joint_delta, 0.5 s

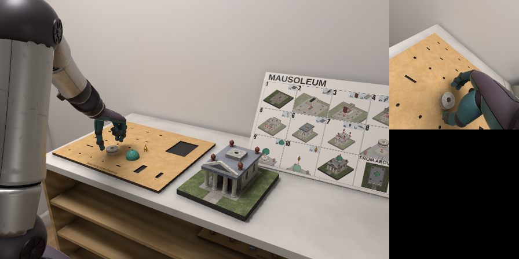R joints -9 20 27 104 -53 36 71, 521 230 53, 0 0 -100, 100 -1 0, 60, tips 15 9 124, 24 84 125, 7 84 125, -10 40 66, -21 39 59. Torso joints 521. Base. Camera -121 -458 486, 79 46 -40, 50 -86 0

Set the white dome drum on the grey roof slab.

R495506491509484487516494t500506500i499497500m499497500r500500500l501500500 B500500500
